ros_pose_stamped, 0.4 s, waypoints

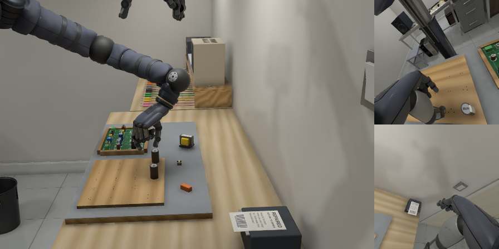R 591 12 528, 0 0 -100, 100 0 0, 96, tips 15 -12 123, 21 106 124, 4 106 125, -13 107 122, -28 104 102. L 446 315 110, 1 1 -100, 76 65 1, 21, tips 15 -22 124, 15 -72 125, 7 -43 74, -10 -40 66, -21 -39 60. Camera 878 -752 585, -26 91 -34, 96 27 -2
right_pose: {position: {x: 0.5913, y: 0.0124, z: 0.5279}, orientation: {x: 0.707, y: 0.707, z: 0.000, w: 0.000}}
right_gripper: {position: 0.0960}
right_thumb: {thumb_x: 0.0150, thumb_y: -0.0120, thumb_z: 0.1231}
right_index: {index_x: 0.0211, index_y: 0.1056, index_z: 0.1242}
right_middle: {middle_x: 0.0040, middle_y: 0.1063, middle_z: 0.1253}
right_ring: {ring_x: -0.0125, ring_y: 0.1067, ring_z: 0.1216}
right_little: {little_x: -0.0281, little_y: 0.1043, little_z: 0.1022}
left_pose: {position: {x: 0.4461, y: 0.3147, z: 0.1099}, orientation: {x: 0.416, y: 0.909, z: 0.006, w: 0.001}}
left_gripper: {position: 0.0208}
left_thumb: {thumb_x: 0.0148, thumb_y: -0.0217, thumb_z: 0.1240}
left_index: {index_x: 0.0153, index_y: -0.0718, index_z: 0.1253}
left_middle: {middle_x: 0.0066, middle_y: -0.0433, middle_z: 0.0737}
left_ring: {ring_x: -0.0100, ring_y: -0.0402, ring_z: 0.0659}
left_little: {little_x: -0.0214, little_y: -0.0389, little_z: 0.0598}

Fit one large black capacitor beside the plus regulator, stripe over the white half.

right_pose: {position: {x: 0.5912, y: 0.0122, z: 0.5281}, orientation: {x: 0.707, y: 0.707, z: 0.000, w: 0.000}}
left_pose: {position: {x: 0.4837, y: 0.2651, z: 0.0870}, orientation: {x: 0.359, y: 0.933, z: -0.002, w: 0.000}}
left_gripper: {position: 0.0204}
left_thumb: {thumb_x: 0.0150, thumb_y: -0.0216, thumb_z: 0.1240}
left_index: {index_x: 0.0154, index_y: -0.0718, index_z: 0.1252}
left_middle: {middle_x: 0.0066, middle_y: -0.0433, middle_z: 0.0738}
left_ring: {ring_x: -0.0100, ring_y: -0.0398, ring_z: 0.0655}
left_little: {little_x: -0.0208, little_y: -0.0387, little_z: 0.0600}
